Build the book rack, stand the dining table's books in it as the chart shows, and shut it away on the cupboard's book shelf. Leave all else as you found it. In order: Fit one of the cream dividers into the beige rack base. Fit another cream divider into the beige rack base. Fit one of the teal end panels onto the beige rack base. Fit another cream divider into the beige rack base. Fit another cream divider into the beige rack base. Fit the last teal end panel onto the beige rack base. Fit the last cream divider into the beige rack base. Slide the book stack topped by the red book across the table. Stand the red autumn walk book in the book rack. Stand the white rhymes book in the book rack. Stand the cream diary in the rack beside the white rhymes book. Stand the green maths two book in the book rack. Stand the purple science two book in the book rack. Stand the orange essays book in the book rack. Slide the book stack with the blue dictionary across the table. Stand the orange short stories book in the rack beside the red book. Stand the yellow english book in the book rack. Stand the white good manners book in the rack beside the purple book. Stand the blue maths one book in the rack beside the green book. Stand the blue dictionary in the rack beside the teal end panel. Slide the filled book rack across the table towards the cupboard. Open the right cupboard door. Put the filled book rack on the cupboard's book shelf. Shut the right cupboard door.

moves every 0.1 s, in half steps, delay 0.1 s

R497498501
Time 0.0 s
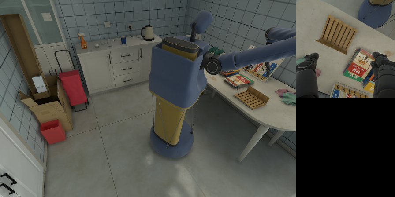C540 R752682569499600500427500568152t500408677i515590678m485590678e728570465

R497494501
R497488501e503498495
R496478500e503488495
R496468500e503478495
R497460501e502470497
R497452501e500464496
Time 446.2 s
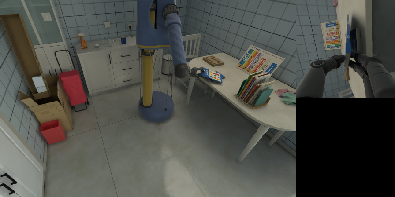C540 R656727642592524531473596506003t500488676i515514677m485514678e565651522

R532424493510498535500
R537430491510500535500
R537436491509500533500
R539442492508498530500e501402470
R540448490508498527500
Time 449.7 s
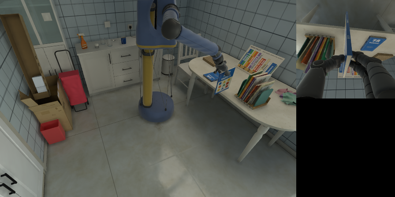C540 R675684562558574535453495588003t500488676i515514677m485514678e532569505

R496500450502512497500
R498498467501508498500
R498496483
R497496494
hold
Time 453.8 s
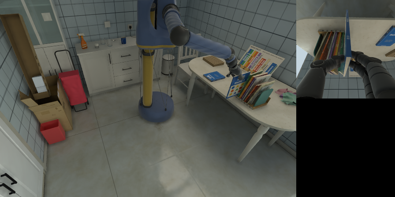C540 R700684548562573529461496592003t500488676i515513677m485514678e547579503

R551472524500496500500
R551480524498496503500
R551486524497498505500
R548488525498500508500
R538496522498500508500
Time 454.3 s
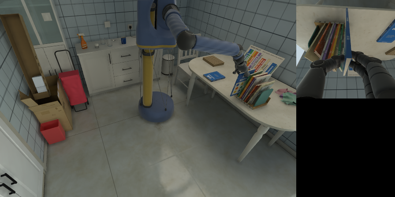C540 R714680554559575531458495591003t500488676i515513677m485513678e558586503

R531504518497500505500
R517514510
R506518506499502502500
R498520503e511506501
R498518503e511502501
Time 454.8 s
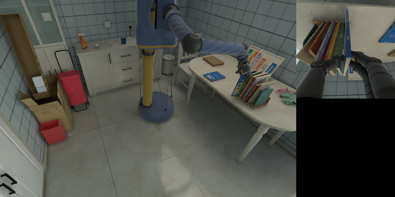C540 R720683557555578530459494591003t500488676i515513677m485513678e568592504

R499510502
R499504502
R499500502
hold
hold
R498502503499498502500t500510495i500492497m500490496
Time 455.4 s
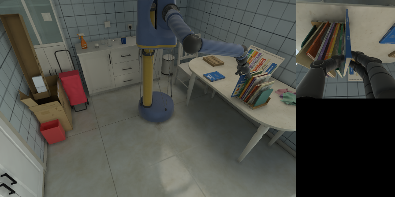C540 R720686557556578530459494591003t500488676i515513677m485513678e569592504

Rt500499500i500499500m500499500
Rt500499500i500501500m500502500
Rt500498500i500503500m500503500
Rt500497500i500504500m500504500
Rt500491500i500508500m500508500
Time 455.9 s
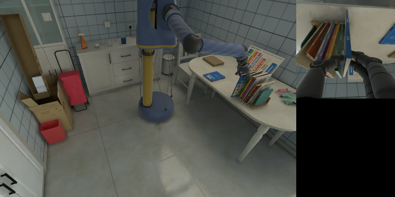C540 R720687557555578530459494591007t500486676i515515677m485516678e570593504

Rt500490500i500508500
Rt500490500i500504501
Rt500492501
Rt500494501
R480498491
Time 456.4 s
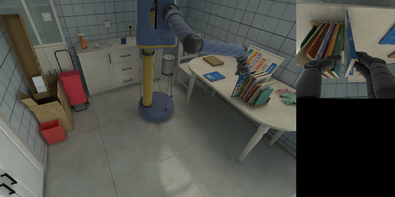C540 R720687557555578530458494591026t500475676i515523678m485523678e570593504

R444500473
R413502458t500501500
R404504455t500503500
R423528466502502492500t500505500i500495500m500495500
R456566484505502482500t500505500i500499500m500499500
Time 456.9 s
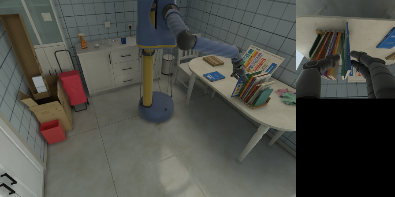C540 R708687550555578529459495591028t500472677i515523678m485524678e556585503

R480596498508502474500t500505500
R489606503507504472500t500505500m500502500
R490606506506504469500t500505500
R489604508507504467500t500505500
R490604506508504470500t500505500
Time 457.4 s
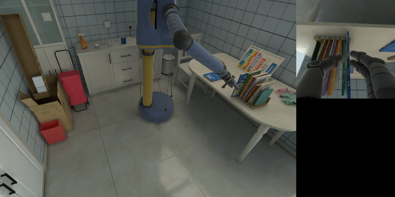C540 R699710547570564532460498592019t500481677i515522678m485523678e553587503

R493604508506504473500t500505500
R503598511504504481500t500505500
R519584515t500505500e556578515
R534554517500502496500t500502500i500499500m500499500
R547522522t500505498i500494499m500494499
